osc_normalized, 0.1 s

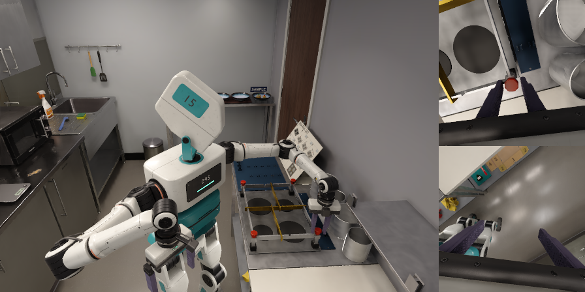R 330 -330 310, 0 0 -100, 0 -100 0, 128. L 522 351 111, 0 0 -100, 81 58 0, 41. Base. Camera 781 -631 1046, -58 66 -47, 75 66 -1

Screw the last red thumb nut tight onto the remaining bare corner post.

[0.000, 0.000, 0.000, 0.000, 0.000, 0.000, -1.00, 0.000, 0.000, 0.000, -0.004, 0.004, 0.060, 0.98, 0.000, 0.000, 0.000]
